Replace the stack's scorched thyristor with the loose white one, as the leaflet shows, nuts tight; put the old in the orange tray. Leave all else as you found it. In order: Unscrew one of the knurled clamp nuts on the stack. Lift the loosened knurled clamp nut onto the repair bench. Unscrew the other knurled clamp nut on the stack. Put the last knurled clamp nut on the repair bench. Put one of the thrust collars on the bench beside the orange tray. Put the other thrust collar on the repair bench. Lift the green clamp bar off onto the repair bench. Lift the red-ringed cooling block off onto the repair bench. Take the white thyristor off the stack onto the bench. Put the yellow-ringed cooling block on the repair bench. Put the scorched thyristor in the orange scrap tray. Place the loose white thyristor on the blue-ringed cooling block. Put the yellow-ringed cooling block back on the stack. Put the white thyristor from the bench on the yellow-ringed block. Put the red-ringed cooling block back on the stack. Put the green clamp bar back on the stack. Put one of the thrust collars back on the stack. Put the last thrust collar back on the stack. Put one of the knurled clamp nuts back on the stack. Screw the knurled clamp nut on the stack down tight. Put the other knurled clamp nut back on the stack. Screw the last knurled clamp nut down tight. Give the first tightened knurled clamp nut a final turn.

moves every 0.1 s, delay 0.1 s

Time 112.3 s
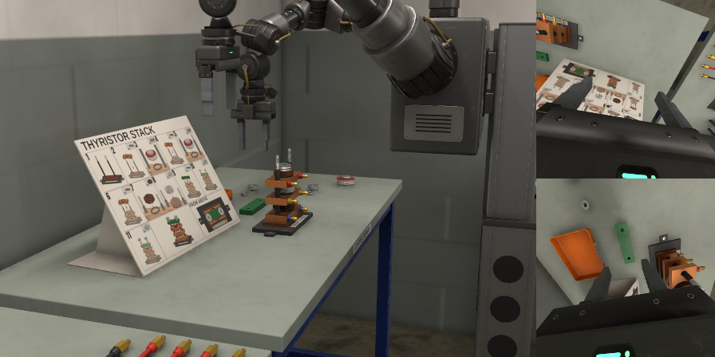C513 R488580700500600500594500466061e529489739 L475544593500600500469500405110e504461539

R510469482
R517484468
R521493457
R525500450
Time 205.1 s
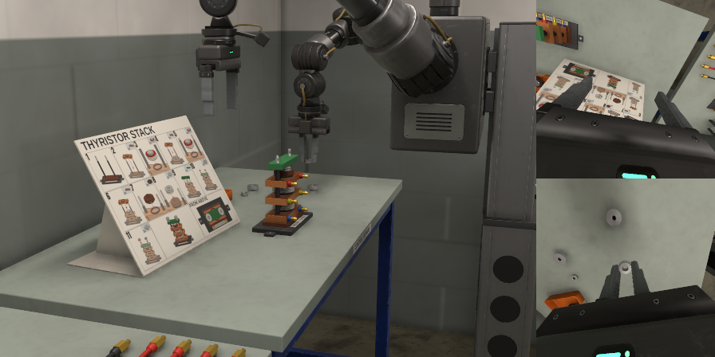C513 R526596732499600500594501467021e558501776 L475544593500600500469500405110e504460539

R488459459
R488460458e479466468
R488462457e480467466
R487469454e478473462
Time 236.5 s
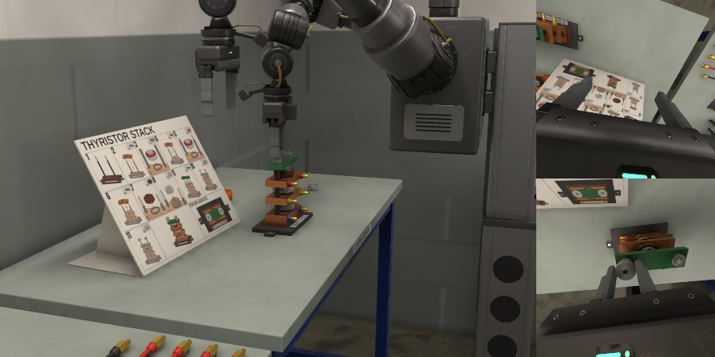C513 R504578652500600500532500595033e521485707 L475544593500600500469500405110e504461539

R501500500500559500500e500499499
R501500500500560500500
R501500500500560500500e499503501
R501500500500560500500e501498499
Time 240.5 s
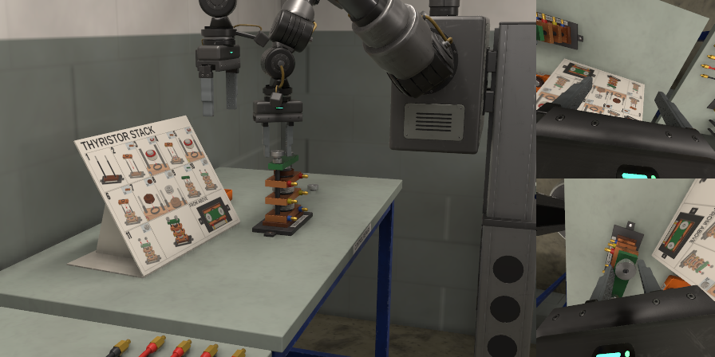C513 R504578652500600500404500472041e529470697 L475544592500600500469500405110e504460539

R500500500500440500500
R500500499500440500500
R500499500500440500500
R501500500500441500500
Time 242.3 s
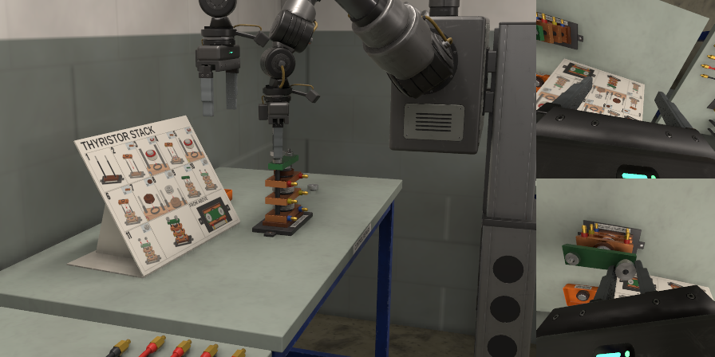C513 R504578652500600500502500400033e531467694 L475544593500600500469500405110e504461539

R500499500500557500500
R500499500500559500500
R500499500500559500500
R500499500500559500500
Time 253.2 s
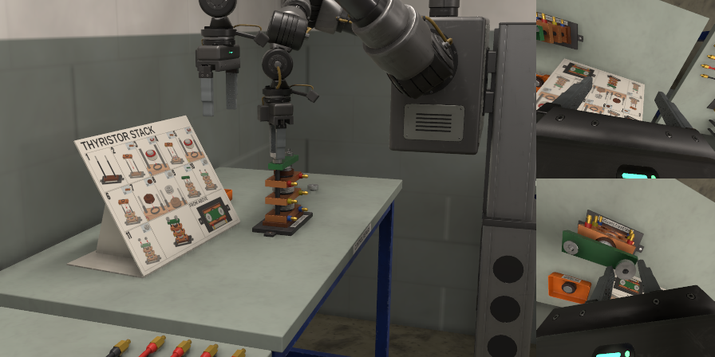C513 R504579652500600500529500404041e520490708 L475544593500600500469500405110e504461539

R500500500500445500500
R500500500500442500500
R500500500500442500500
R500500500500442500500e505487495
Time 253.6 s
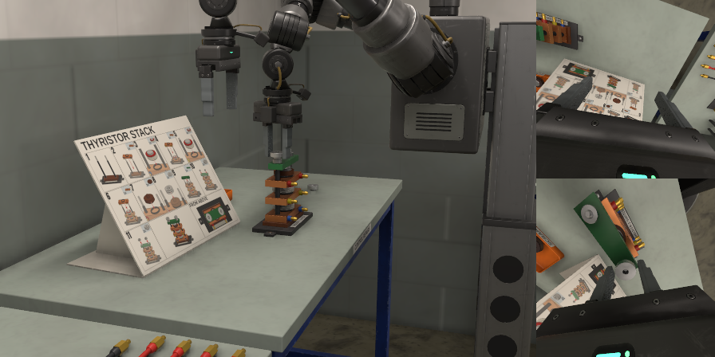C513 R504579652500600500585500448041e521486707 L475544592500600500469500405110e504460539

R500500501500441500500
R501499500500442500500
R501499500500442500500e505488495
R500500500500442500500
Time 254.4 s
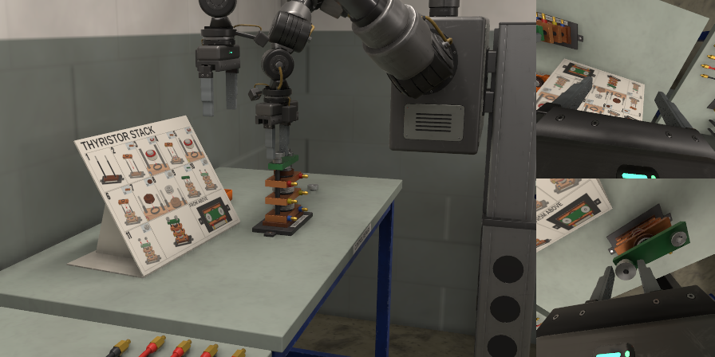C513 R504579653500600500551500586041e525477702 L475544593500600500469500405110e504461539

R500500500499442500500e506488493
R500500500499442500500
R500500500500442500500
R501500500500442500500e503495496
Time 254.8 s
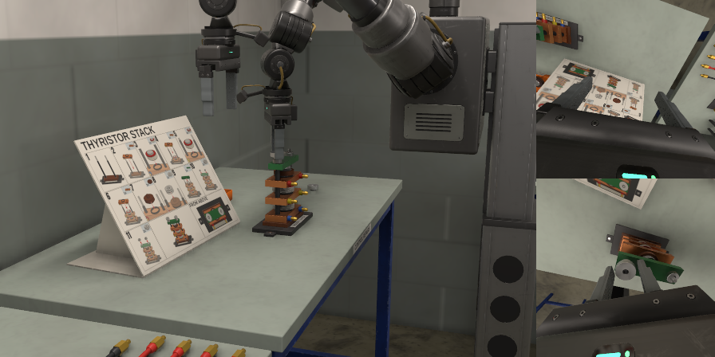C513 R504579652500600500474500597041e527472699 L475544593500600500469500405110e504461539

R500500500500442500500e501498499
R500500501500446500500
R500499501500464500500
R500500500500484500500
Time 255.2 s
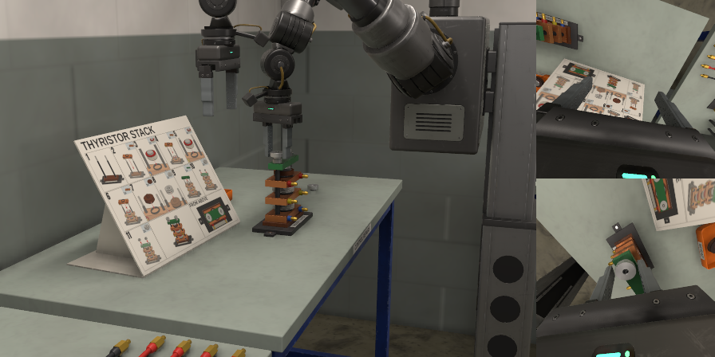C513 R504579653500600500415500553041e528471697 L475544593500600500469500405110e504461539

hold
R500500500
hold
hold
R500500500500500500486
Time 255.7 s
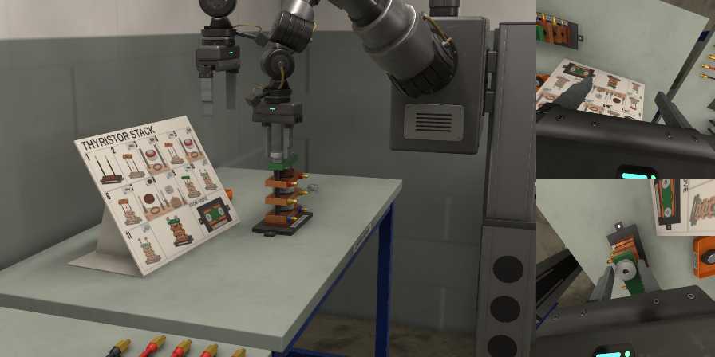C513 R504579653500600500412500547041e529470697 L475544593500600500469500405110e504461539

hold
hold
hold
R500500500500504500500
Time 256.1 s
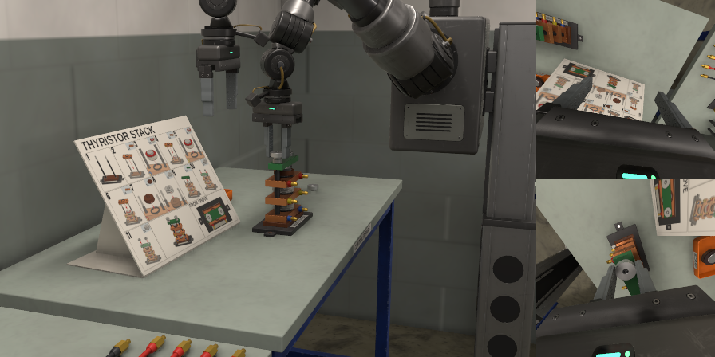C513 R504579652500600500412500547033e529470697 L475544593500600500469500405110e504461539

R500500500500522500494
R500500500500543500500
R500500500500556500500
R500500500500558500500e495509508
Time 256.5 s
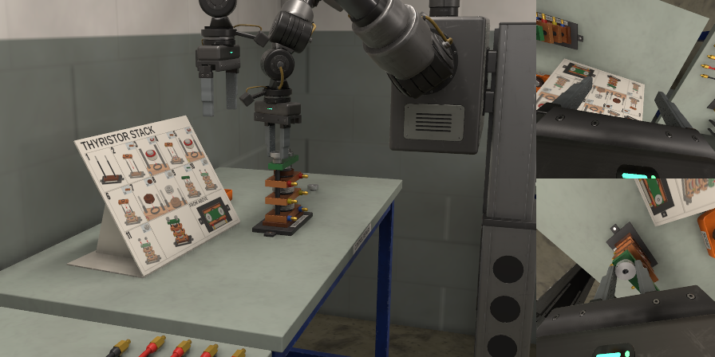C513 R504579652500600500435500576033e528472698 L475544593500600500469500405110e504461539

R500500500500559500500
R500500500500558500500
R500500500500558500500
R500500500500558500500e495510507
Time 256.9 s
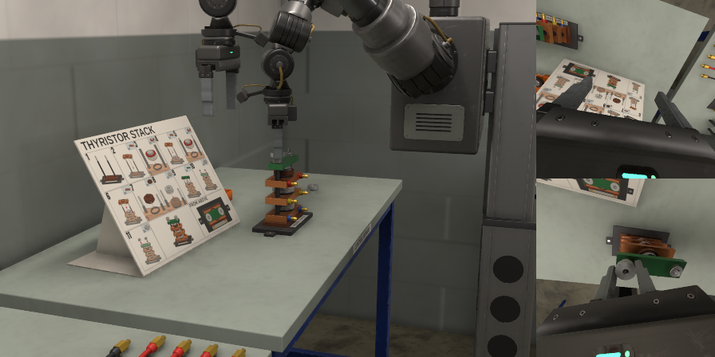C513 R504579652500600500508500600033e525476702 L475544592500600500469500405110e504461539

R500500501500559500500
R500500501500559500500
R500500501500559500500
R500500501500558500500e496510504
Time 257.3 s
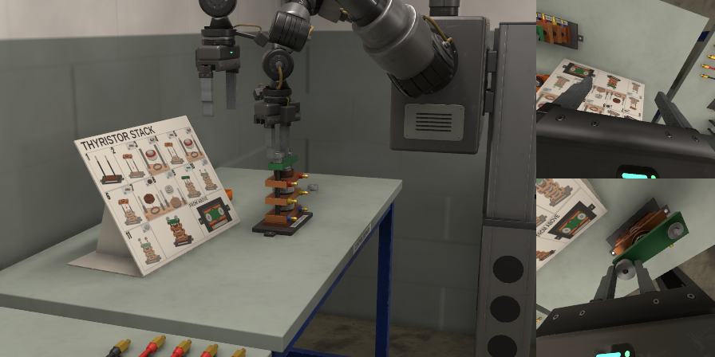C513 R504579652500600500577500563032e523480705 L475544592500600500469500405110e504461539

R500500501500558500500
R500500501500558500500
R500500501500558500500
R500500501500558500500e497509503
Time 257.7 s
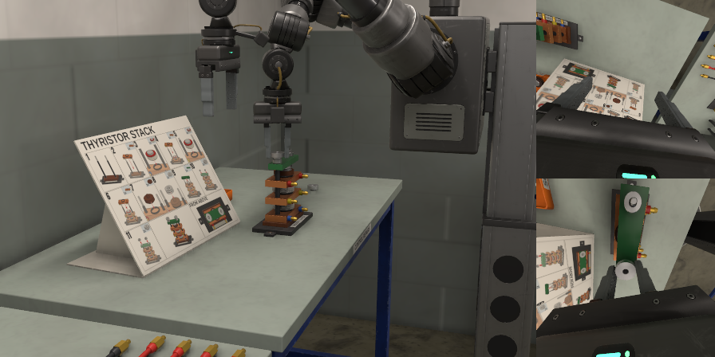C513 R504579652500600500599500490032e522485707 L475544592500600500469500405110e504461538

R500500501500558500500
R500500501500558500500e498506502
R501500501500558500500e500500500
R501500501500554500516
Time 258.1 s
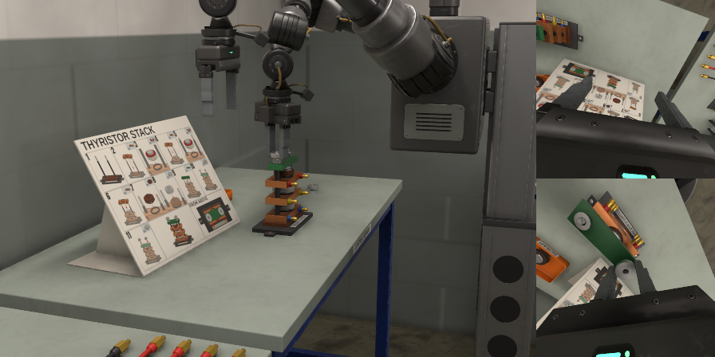C513 R504579652500600500563500422032e520489708 L475544592500600500469500405110e504461539

R501500501500536500500
R501500501500516500500
R501500500
hold
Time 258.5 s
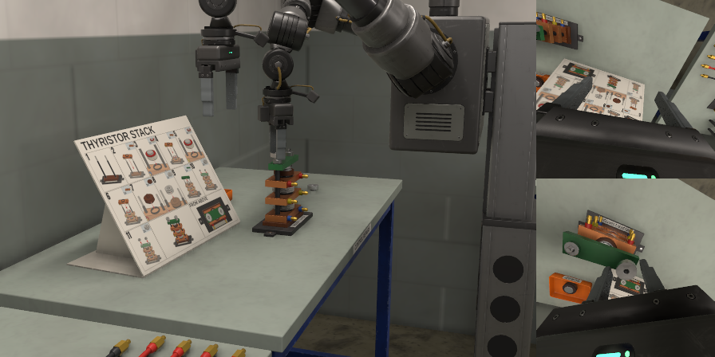C513 R504579653500600500525500403048e520489708 L475544593500600500469500405110e504461539

hold
hold
hold
hold
R500491500
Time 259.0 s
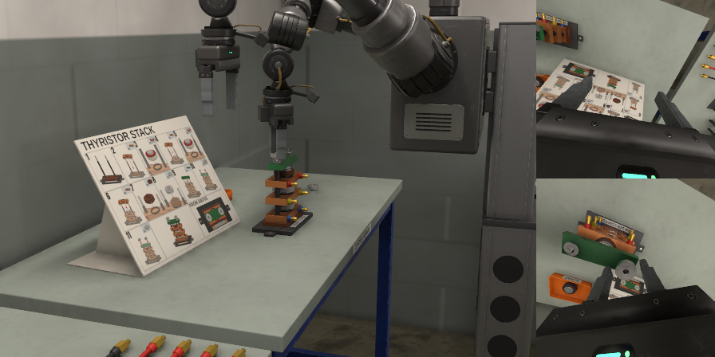C513 R504579653500600500525500403048e520489708 L475544593500600500469500405110e504461539

R500482501e506485501
R501473505500496500500e509478505
R504471512500490500500e512475512
R508478527500478500500
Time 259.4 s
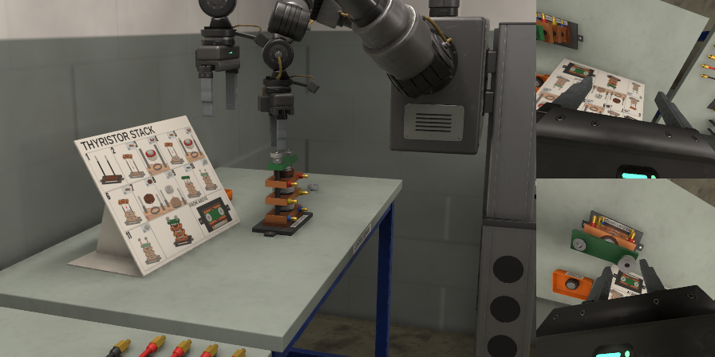C513 R504572654500600500529500404048e522485709 L475544592500600500469500405110e504461539

R511490541500467500500
R513498550500459499500
R514499552500457499500
R515500552500456500500
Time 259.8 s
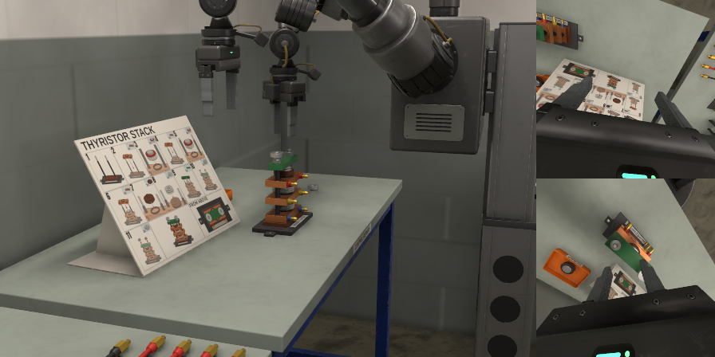C513 R508567669500600500568500426048e527478722 L475544593500600500469500405110e504461538

R515500552500456500500
R515500552501456500500e526494544
R515500553501456500500e529494542
R515503552501455500500
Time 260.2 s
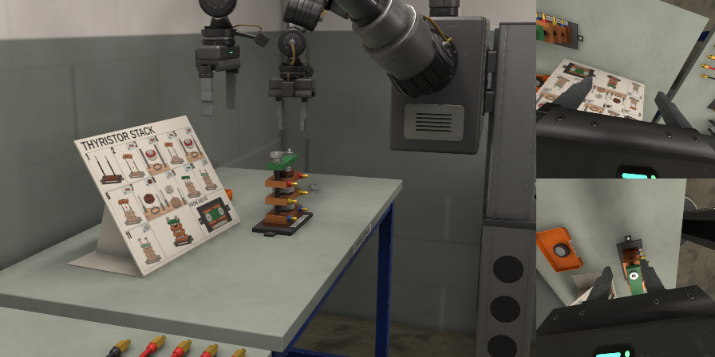C513 R514567690500600500597500477048e536477741 L475544593500600500469500405110e504461538

R515507552500456500500
R514513552500456500500
R514519551500457500500
R513526548501459500500e524519533
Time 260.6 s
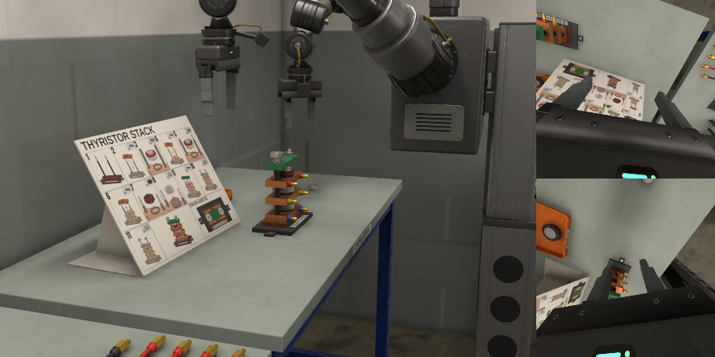C513 R519571710500600499593501536048e548479758 L475544593500600500469500405110e504461538

R513531546501461500500e523521530
R513533544501462500500
R513534544500462500500
R512534544500462500500
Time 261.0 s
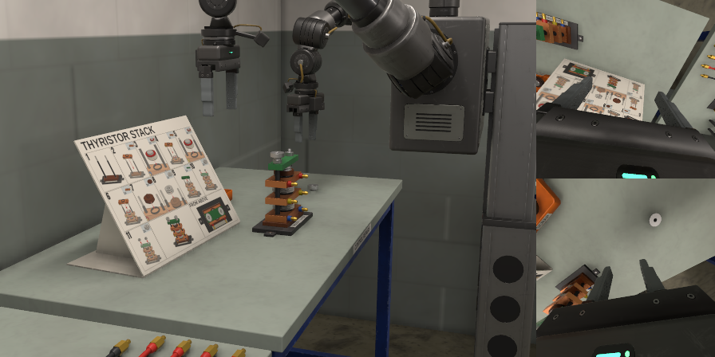C513 R524583728500600500562500579048e558487771 L475544592500600500469500405110e504461538

R512534545500462500500
R512535543501464501500
R512538539501466501500
R508540528501475500500e515532514
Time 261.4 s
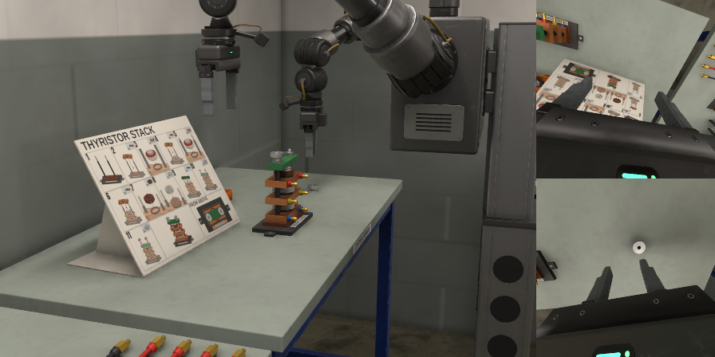C513 R529597746500600500517500599048e568499781 L475544593500600500469500405110e504461538

R505540518500484500500
R502532508500493500500
R501521503
R500509500e500510501
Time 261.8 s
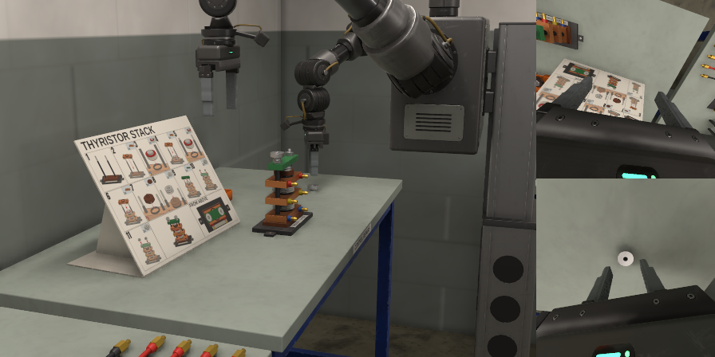C513 R531611753501600500497500600048e572510785 L475544593500600500469500405110e504461538

hold
R500500500
hold
hold
hold
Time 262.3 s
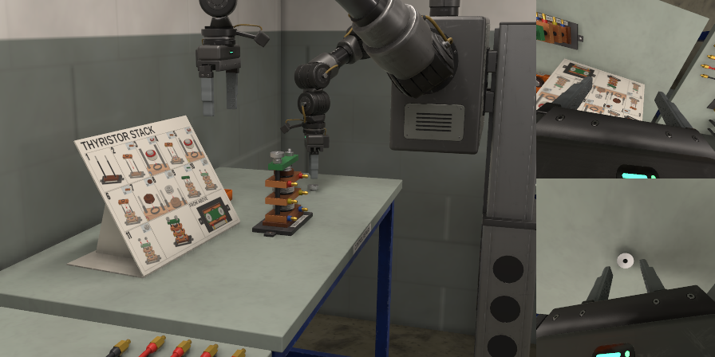C513 R531613753500600500497500600048e572513785 L475544593500600500469500405110e504461539

hold
R500500499
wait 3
R500505500
R501510499
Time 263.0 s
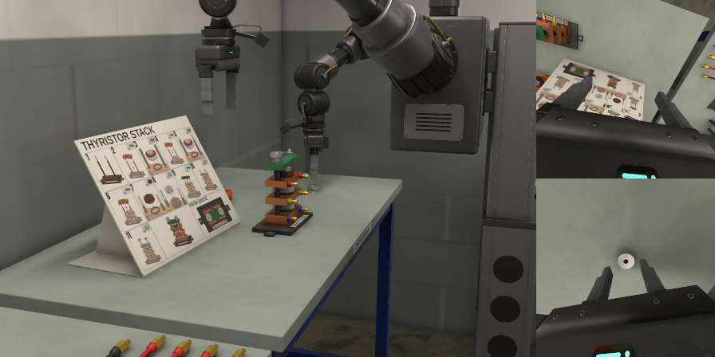C513 R531613752500600500497500600048e572513785 L475544593500600500469500405110e504461539

R501516499
R501519499
R500519500
R501515500
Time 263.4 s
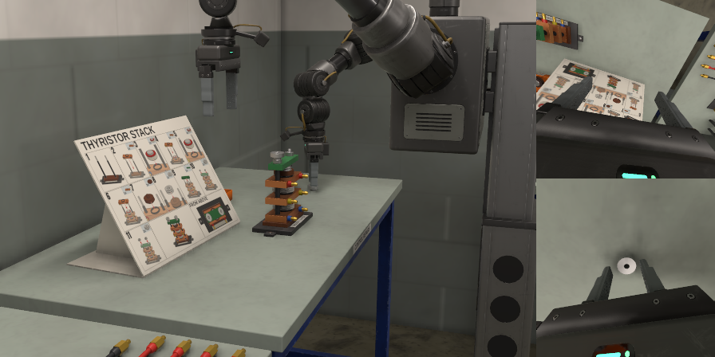C513 R531619752500600500497500600048e570516785 L475544593500600500469500405110e504461539

R501508500
R500503500
hold
R500500500500500500460
R500500500500500500460
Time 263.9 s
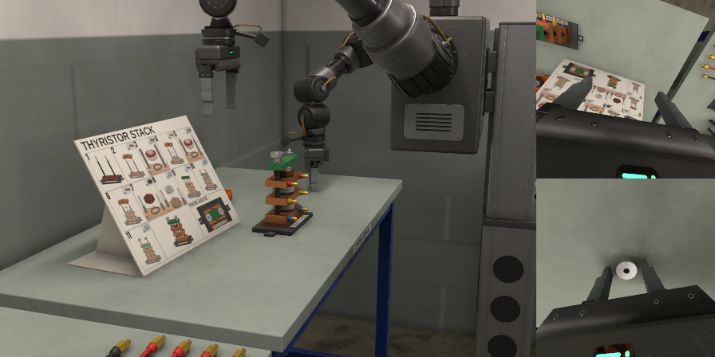C513 R531622752500600500497500600048e570519785 L475544593500600500469500405110e504461539

R500500500500500500460
R500500500500500500460
hold
hold
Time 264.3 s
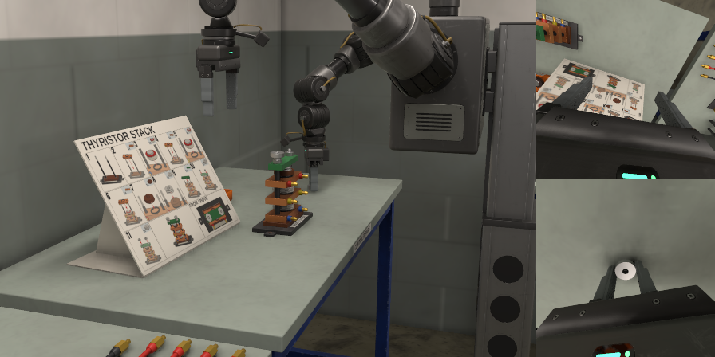C513 R531622752500600500497500600033e570519785 L475544593500600500469500405110e504461539

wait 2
R500491500
R500481500
R500464500
R501454498500498500500e509470502
R498446492500492500500
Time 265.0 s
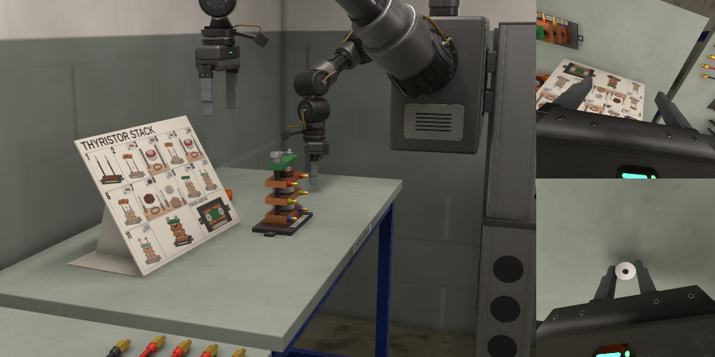C513 R531616752500600500497500600033e572515785 L475544593500600500469500405110e504461539

R496447483500486500500
R492450473501477499500
R490455465501470499500
R490457461500466499500
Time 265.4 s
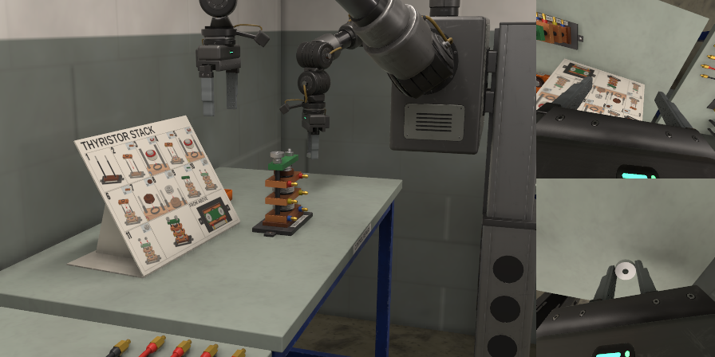C513 R530595746499600500479500598033e571502784 L475544593500600500469500405110e504461539

R490458460499465500500e479467478
R490459460500464500500e479458473
R489461459500463500500e479455467
R489466455500461499500e477462465
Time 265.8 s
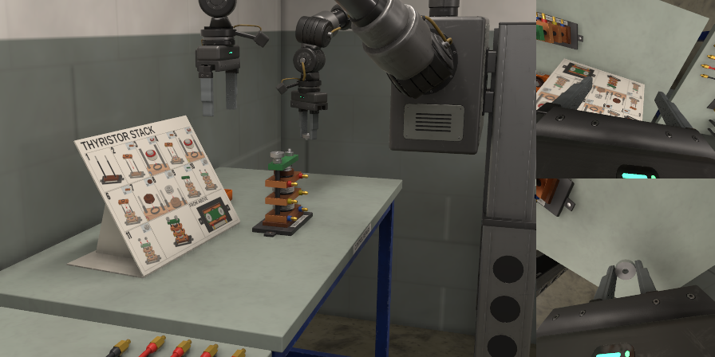C513 R526579731499600500437499578033e563488775 L475544593500600500469500405110e504461539

R487473452499459499500e475473465
R487483451499457500500e472482464
R487491451499456500500e470487462
R487497450500455500500
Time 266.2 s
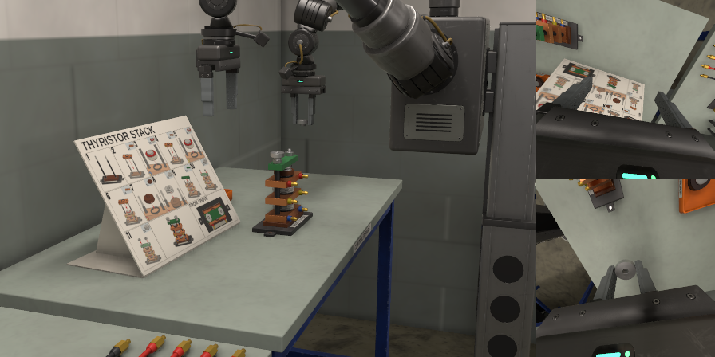C513 R520567710500600500403500525033e550475757 L475544592500600500469500405110e504461539

R487499450500456500500
R487500448500455500500
R487500449499456500500
R487501452499457500500
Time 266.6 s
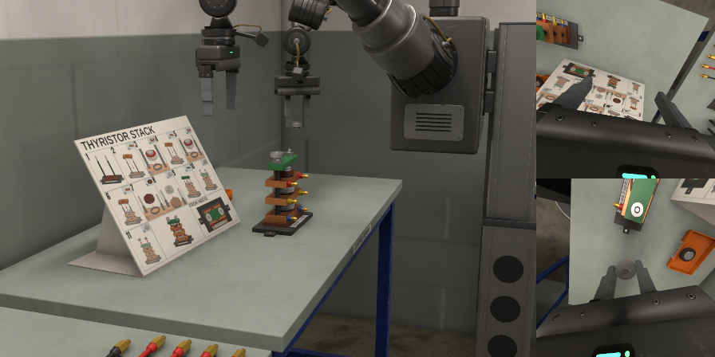C513 R516567693500600501404500472033e540473744 L475544593500600500469500405110e504461539

R488504456499461500500e481499459
R492514468500472500500
R496522482500484501500
R499521494500493501500
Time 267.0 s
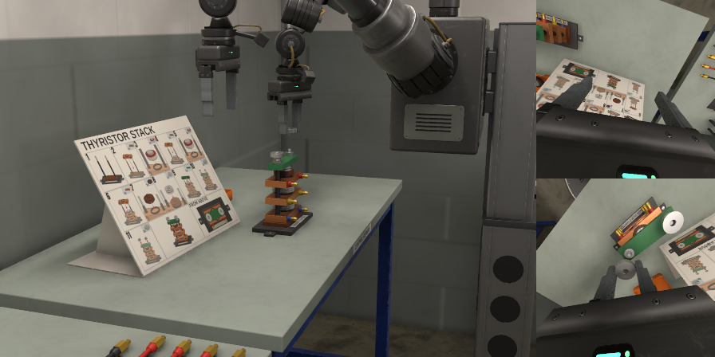C513 R511569676501600500431501428033e532474728 L475544592500600500469500405110e504461539

R500515500
R500507501
hold
hold
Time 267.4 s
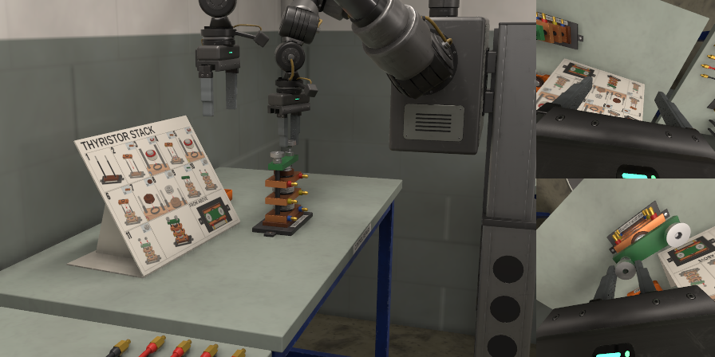C513 R511576674500600500435500424033e529478726 L475544593500600500469500405110e504461539

hold
hold
hold
R501500501
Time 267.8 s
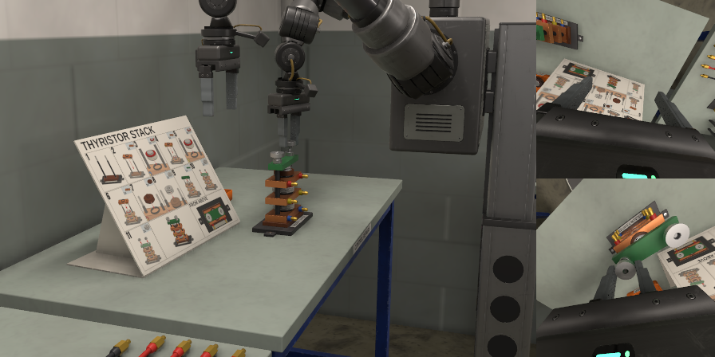C513 R511576674500600500435500424033e529478726 L475544592500600500469500405110e504461539

R501500502
hold
hold
R500500500
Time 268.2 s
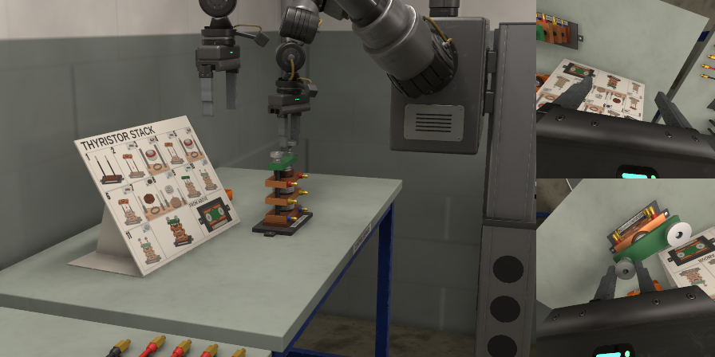C513 R511576674500600500435500424033e529478727 L475544593500600500469500405110e504461539

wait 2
R500502500
R500504499
R501506499
R501505500
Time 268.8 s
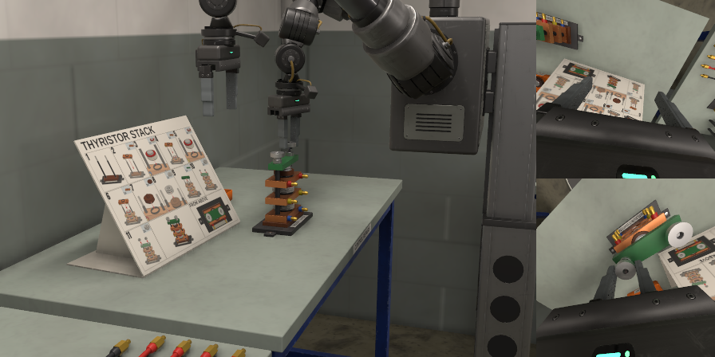C513 R511577674500600500435500424033e529479726 L475544593500600500469500405110e504461539

hold
hold
R500501501499521500500
R500501501499542500500
